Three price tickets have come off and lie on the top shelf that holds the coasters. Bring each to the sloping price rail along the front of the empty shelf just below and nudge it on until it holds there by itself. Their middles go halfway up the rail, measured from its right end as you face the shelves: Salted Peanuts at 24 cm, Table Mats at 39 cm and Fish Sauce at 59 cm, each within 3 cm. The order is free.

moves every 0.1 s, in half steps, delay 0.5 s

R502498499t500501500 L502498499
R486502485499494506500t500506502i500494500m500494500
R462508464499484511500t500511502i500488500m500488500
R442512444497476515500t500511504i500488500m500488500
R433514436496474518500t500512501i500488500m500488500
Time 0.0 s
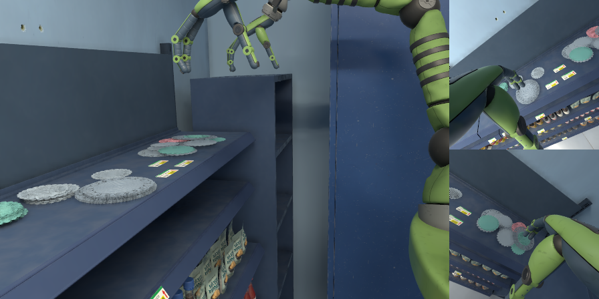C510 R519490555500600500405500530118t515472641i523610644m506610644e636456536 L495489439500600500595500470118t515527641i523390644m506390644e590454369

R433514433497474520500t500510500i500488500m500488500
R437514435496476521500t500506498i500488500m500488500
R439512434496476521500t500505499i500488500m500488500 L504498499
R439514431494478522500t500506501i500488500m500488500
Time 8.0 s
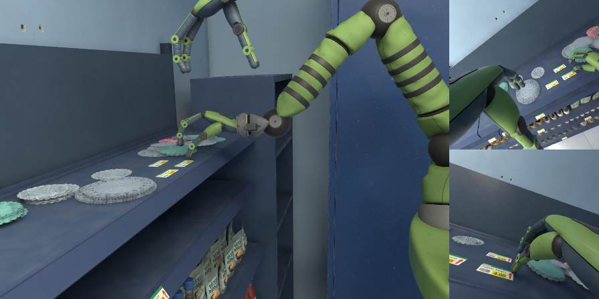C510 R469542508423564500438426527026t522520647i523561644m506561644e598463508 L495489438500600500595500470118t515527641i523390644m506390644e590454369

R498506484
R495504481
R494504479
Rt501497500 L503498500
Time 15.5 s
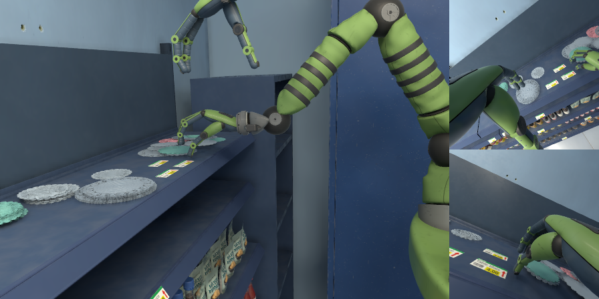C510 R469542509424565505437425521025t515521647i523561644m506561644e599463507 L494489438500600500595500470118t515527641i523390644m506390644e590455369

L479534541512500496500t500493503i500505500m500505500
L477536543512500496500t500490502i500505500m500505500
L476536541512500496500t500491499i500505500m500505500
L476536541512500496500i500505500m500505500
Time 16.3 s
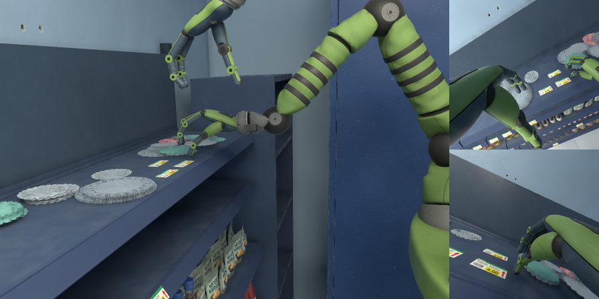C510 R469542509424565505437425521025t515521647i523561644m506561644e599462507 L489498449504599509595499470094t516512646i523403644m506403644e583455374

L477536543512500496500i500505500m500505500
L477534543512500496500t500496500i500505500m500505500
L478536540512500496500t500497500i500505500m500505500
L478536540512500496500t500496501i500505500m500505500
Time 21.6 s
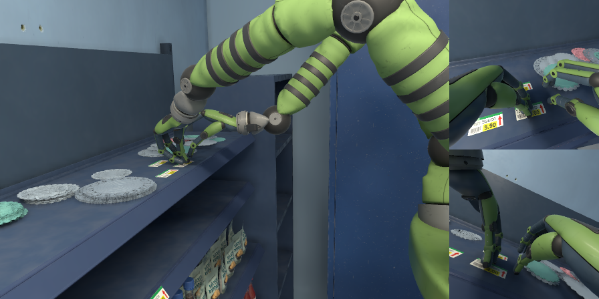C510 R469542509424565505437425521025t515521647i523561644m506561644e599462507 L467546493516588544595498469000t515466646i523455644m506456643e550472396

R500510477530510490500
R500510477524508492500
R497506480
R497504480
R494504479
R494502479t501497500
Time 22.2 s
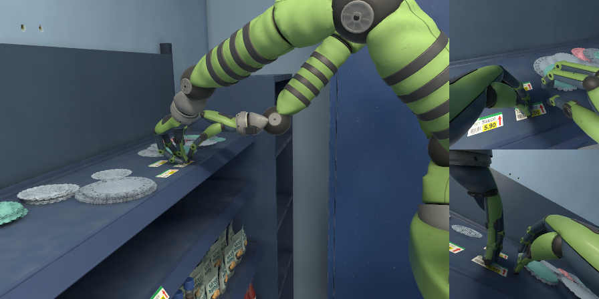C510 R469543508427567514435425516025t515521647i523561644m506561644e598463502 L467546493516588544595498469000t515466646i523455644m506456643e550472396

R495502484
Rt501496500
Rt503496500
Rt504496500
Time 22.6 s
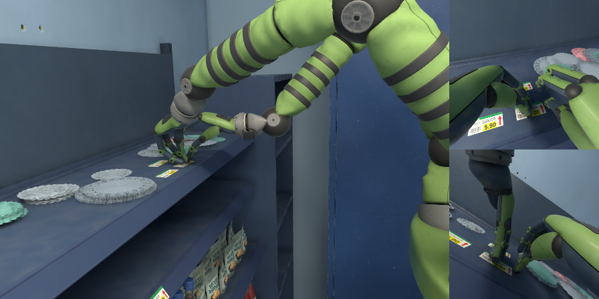C510 R469544505428567519434426513022t514523647i523561644m506561644e598463497 L467547493516588544595498469000t515466646i523455644m506456643e550472396

Rt505495500
hold
Rt506495500
Rt507495500
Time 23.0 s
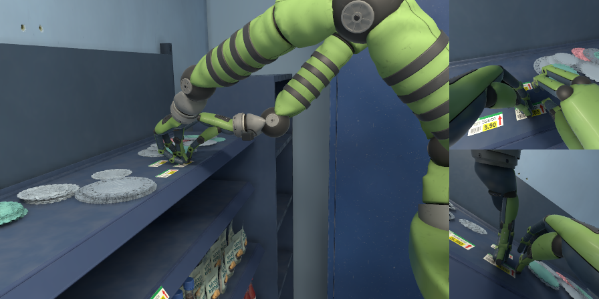C510 R468544504429567520434426513023t512523646i523561644m506561644e597464496 L467547493516588544595498469000t515466646i523455644m506456643e550472396

R501504492496498501500
R502504496484498505500t507495500
R506504501470498510500t508495500
R508504507458500515500t508494500
R508504507455500517500t508494500
R507504502464500512500t508494499
R505502496476498508500
R502496493488498504500t508494499
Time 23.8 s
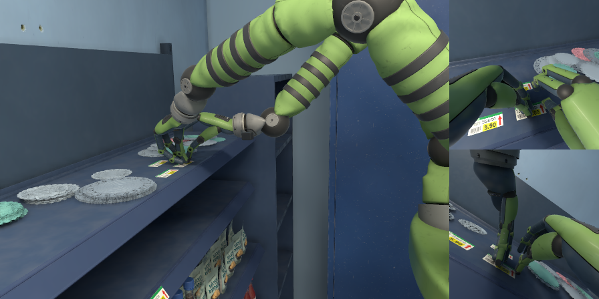C510 R468544504428567518435426515023t513522646i523561644m506561644e597463498 L467547493516588544595498469000t515466646i523455644m506456643e550472396

R502490493
R503486498t508493499
R508486504498498501500t507493499
R508488507510500497500
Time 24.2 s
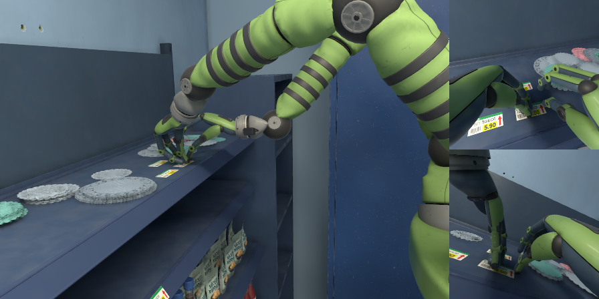C510 R469544506423564505440426530023t514522646i523561644m506561644e597464504 L467547493516588544595498469000t515466646i523455644m506457642e550472396

R509494511519500493500t498497500
R505496509519500493500t494501500
R504496505t494502500
Rt496503500
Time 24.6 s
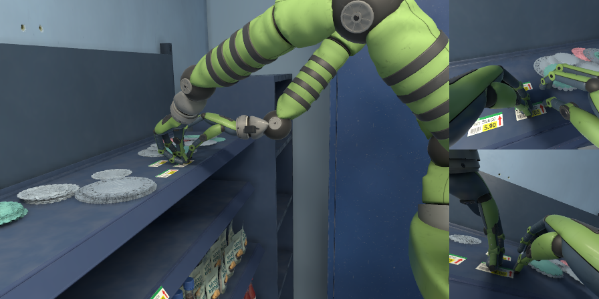C510 R469543507422563503441426532024t517521647i523561644m506561644e598463506 L467547493516588544595498469000t515466646i523455644m506457642e550472396

hold
Rt499501500
R503498500
R503500500503500500500
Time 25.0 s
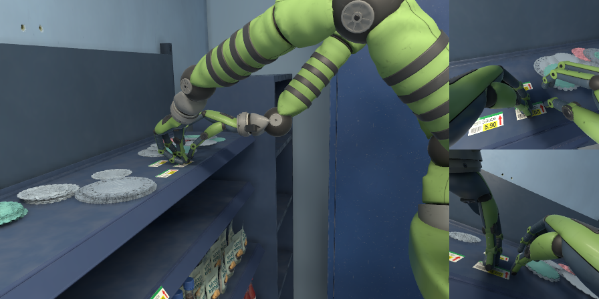C510 R470542508424565508439425525027t518519647i523561644m506561644e599462505 L467547493516588544595498469000t515466646i523455644m506457643e550472396

R502504496512500496500
R498508491522500493500
R499510488521500491500
R497510487
R496506485
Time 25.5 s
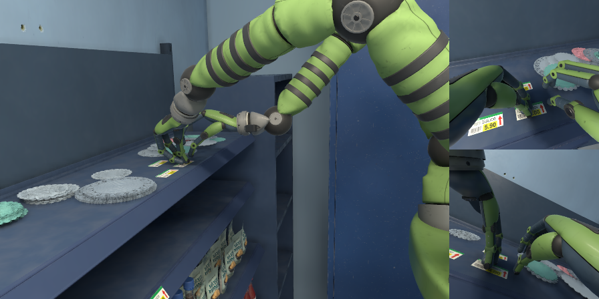C510 R470542508425565509438425524025t515521647i523561644m506561644e599462505 L467547493516588544595498469000t515466646i523455644m506457642e550472396

R497504482
R493504478
R494504476t501498500e490506475
Rt501497500e491506479
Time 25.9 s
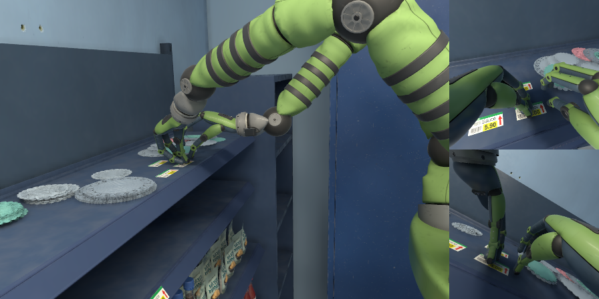C510 R470544507427567515435426517024t515522647i523561644m506561644e598463501 L467547493516588544595498469000t515466646i523455644m506457642e550472396

R499502488
Rt503496500
Rt504495500
Rt505495500
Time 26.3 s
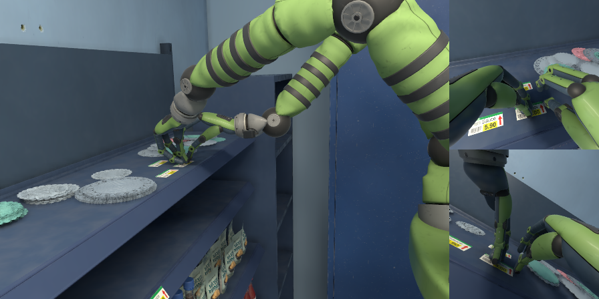C510 R469544505427567516435426516022t514523647i523561644m506561644e597463499 L467547493516588544595498469000t515466646i523455644m506457642e550472396

hold
Rt506495500
hold
R502504493497500502500t507494500
R503504498485500507500t507494500
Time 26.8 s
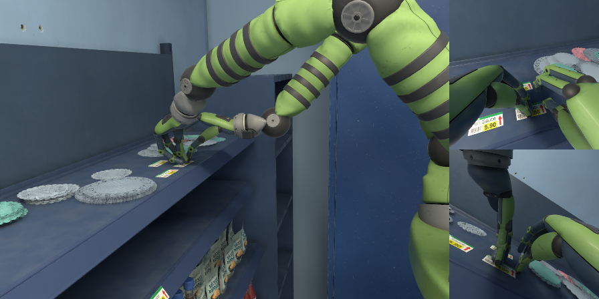C510 R468544504428567516435426516023t512522646i523561644m506561644e597463497 L467547493516588544595498469000t515466646i523455644m506457642e550472396

R504506502469500512500t508494500
R508508507457500516500
R507508509449498519500
R508510507447498520500
R505508506449498519500t507493499
R503500500463498514500
R501490494476498508500t507492499
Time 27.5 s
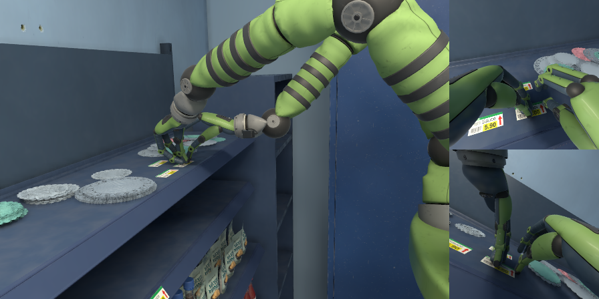C510 R469544505425565511438425523024t513522647i523561644m506561644e597464501 L467547493516588544595498469000t515466646i523455644m506457642e550472396

R499482486
R500478493t498498500
R501482494t494501500
Rt494502500
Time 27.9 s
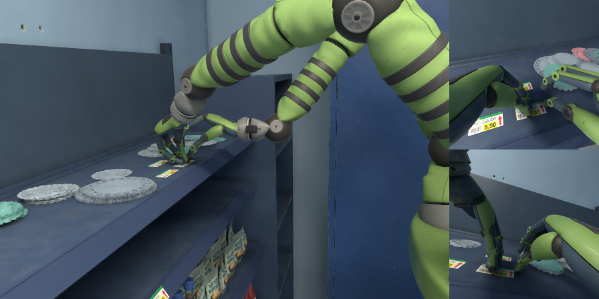C510 R469544507419559495445428541023t515523647i523561644m506561644e595464508 L467547493516588544595498469000t515466646i523455644m506457642e550472396

hold
Rt499502500
hold
R503498500
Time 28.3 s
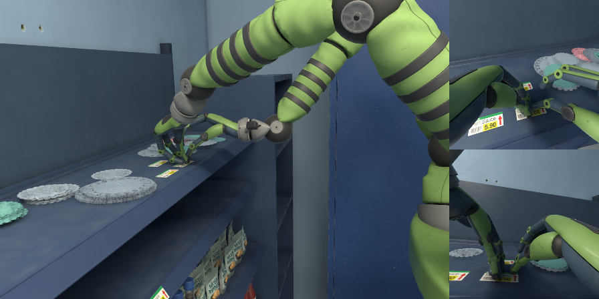C510 R469542505418556490446429546027t520518647i523561644m506561644e596464509 L467547493516588544595498469000t515466646i523455644m506457642e550472396

R504498502502500499500
R505494506514500495500
R507492512528500491500
R508496514540500487500
R507502512547500482500
R504508502548500481500
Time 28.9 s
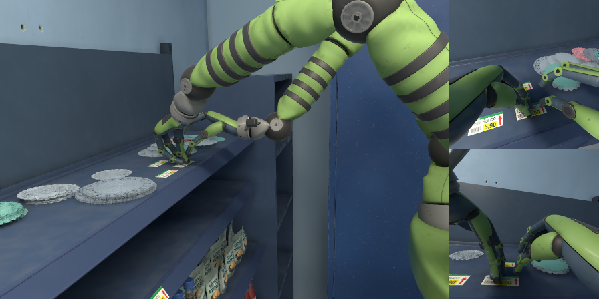C510 R469541505418556490446430546025t515521647i523561644m506561644e597464509 L467547493516588544595498469000t515466646i523455643m506457642e550472396

R500510493547500482500
R497512487542500485500
R497514482534500489500
R495510481522500493500
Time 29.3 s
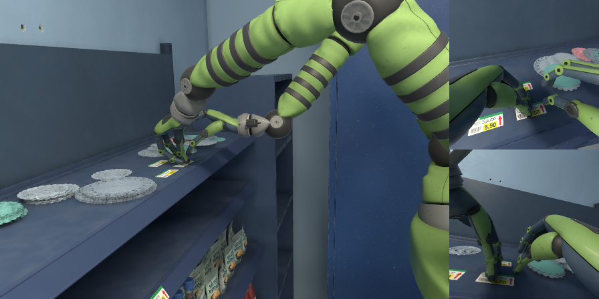C510 R470541507421561498443426536025t515521647i523561644m506561644e599463507 L467547493516588544595498469000t515466646i523455643m506457642e550472396

R495506481
R495504481t500499500
R495504481t500498500
R494504479
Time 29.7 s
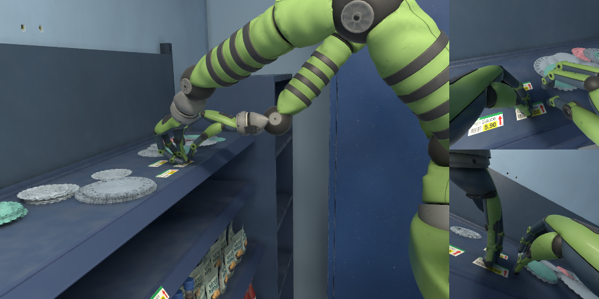C510 R470543508427567514436426518025t515521647i523561644m506561644e598463501 L467547493516588544595498469000t515466646i523455644m506457642e550472396

R495504481t501496500
R497502482
Rt504495500
Rt506495500
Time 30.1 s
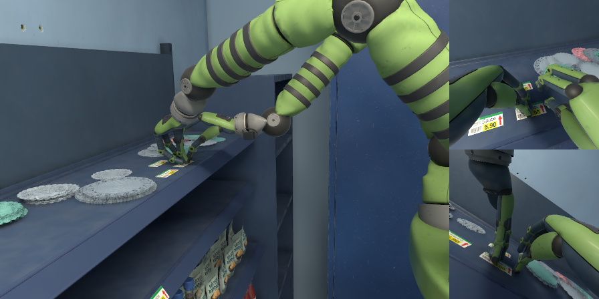C510 R469544505428567519434426513022t514523647i523561644m506561644e597463498 L467547493516588544595498469000t515466646i523455643m506457642e550472396

R500504490t507495500
Rt508495500
Rt509495500 L504504499
R501504492496500501500t510495500
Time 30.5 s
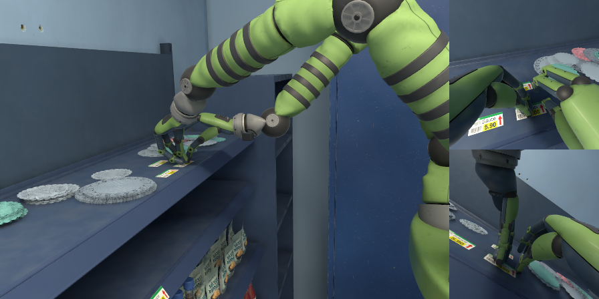C510 R468544504428567520434426512022t511523646i523561644m506561644e597464496 L467547493516588544595498469000t515466646i523455644m506457642e550472396

R504504495484500505500t510495500
R506504498472500509500t511495500
R506504498472500509500t511494500
Rt511494500
hold
Rt510493500
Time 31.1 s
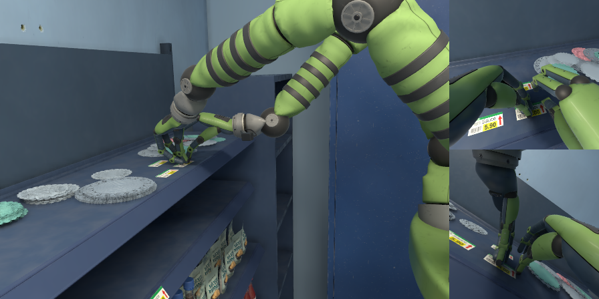C510 R468544504428567519434426513023t512522646i523561644m506561644e597464497 L467547493516588544595498469000t515466646i523455644m506457642e550472396

hold
R501504484496498501500t511493500
hold
R499504483
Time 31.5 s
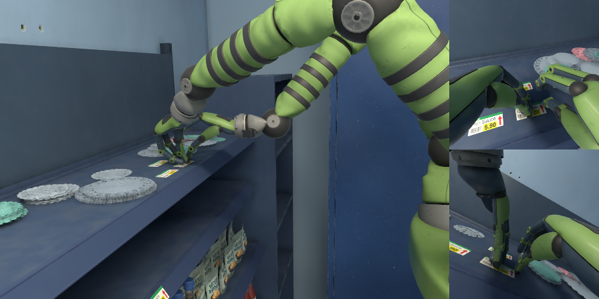C510 R468544505426566512437425521023t514522646i523561644m506561644e597463501 L467547493516588544595498469000t515466646i523455644m506457642e550472396

R499504483494498502500
R501504489482498506500t511493499
R504506492470498510500
R504506492470500510500
hold
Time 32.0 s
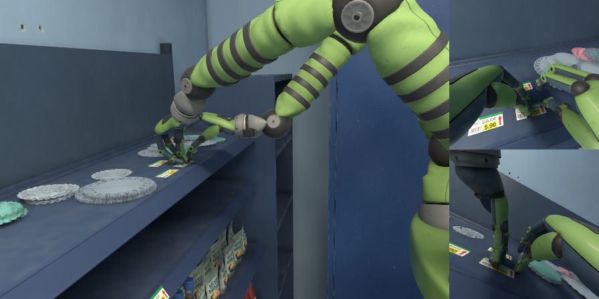C510 R468544505425566512437425522024t514522647i523561644m506561644e597463501 L467547493516588544595498469000t515466646i523455643m506457642e550472396

hold
Rt511492499
hold
Rt511491499
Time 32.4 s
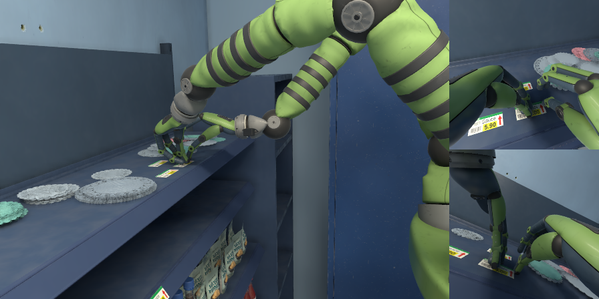C510 R469544506424564507440425527024t515522647i523561644m506561644e596464504 L467547493516588544595498469000t515466646i523455643m506457642e550472396

R499502483494498502500
R501504484486498505500
R503506490475498510500t511490499
R502506493466498511500
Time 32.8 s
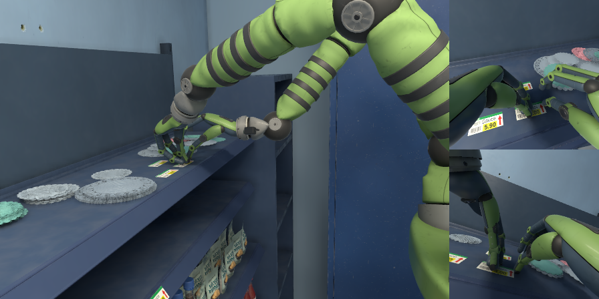C510 R469544507422563504441426532023t515522647i523561644m506561644e596464505 L467547493516589544595498469000t515466646i523455644m506457642e550472396

R504506495464498512500
R503506490470498510500
Rt509490499
Rt509489499
Rt508489499
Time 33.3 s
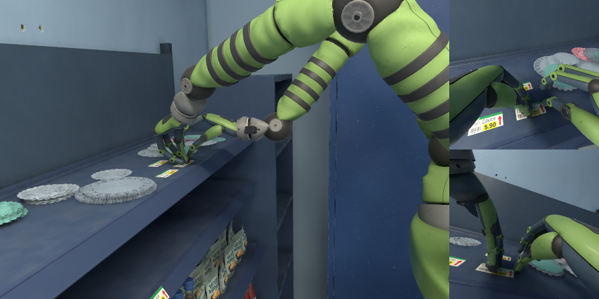C510 R469544507420560498444427538023t516522647i523561644m506561644e596464507 L467547493516588544595498469000t515466646i523455643m506457642e550472396

hold
hold
R498500481
R498494481t507488499
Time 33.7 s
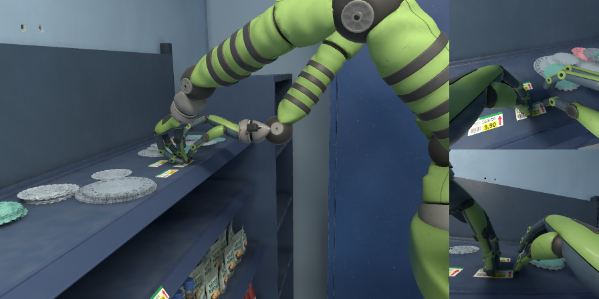C510 R469544508418557492446429546023t516522647i523561644m506561644e595465510 L467547493516589544595498469000t515466646i523455643m506457642e550472396

R498490481
R500488480
R500484477t507490499
R499482476
R500486477
R500494480t506490499
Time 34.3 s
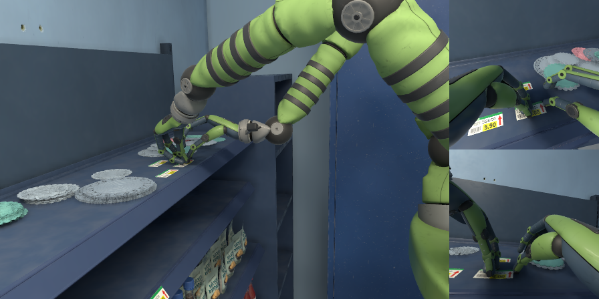C510 R469544508418557491446429546025t516520647i523561644m506561644e595465511 L467547493516589544595498469000t515466646i523455643m506457642e550472396

hold
Rt496500500
R503496500t494506500
Rt494507500 L503506498
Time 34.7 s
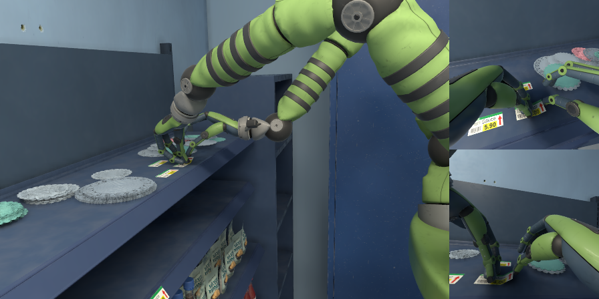C510 R469541507418556491447429546024t518521647i523561644m506561644e597464511 L468547493516588544595498469000t515466646i523455643m506457642e550472396

Rt497505500
hold
R502496503508500497500e501498489
R506494508522500493500 L503504500
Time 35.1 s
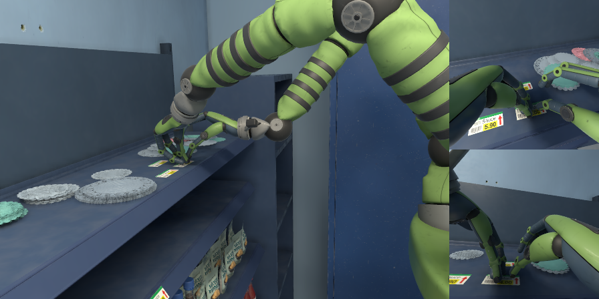C510 R469541505418556490446430546030t518515647i523561644m506561644e596464510 L468547493516588544595498469000t515466646i523455643m506457642e550472396

R507494512536500488500
R508498514543500484500
R506504508547500482500
R502510499549500482500
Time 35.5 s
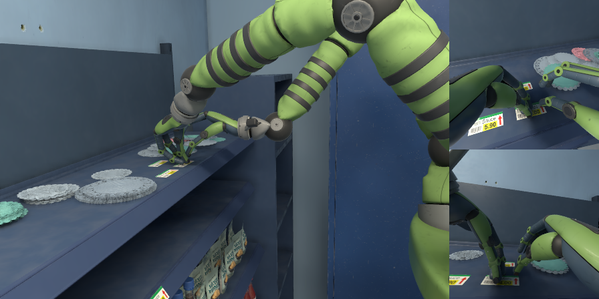C510 R469541505418557491446430546025t515520647i523561644m506561644e597464510 L467547493516588544595498469000t515466646i523455643m506457642e550472396

R499512488545500483500
R497514482537500486500t500501500
R495512481527500489500
R494508479
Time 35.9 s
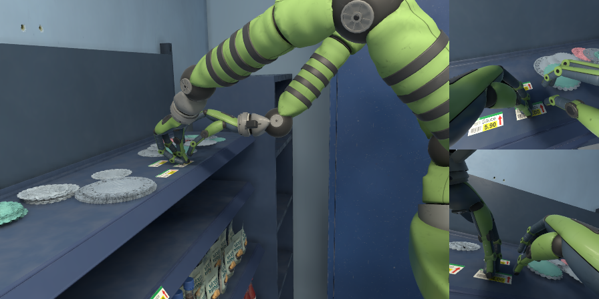C510 R470541508422563503441426531025t515520647i523561644m506561644e599462506 L467547493516588544595498469000t515466646i523455643m506457642e550472396

R493506478
R492504473
R494504476t500497500
hold
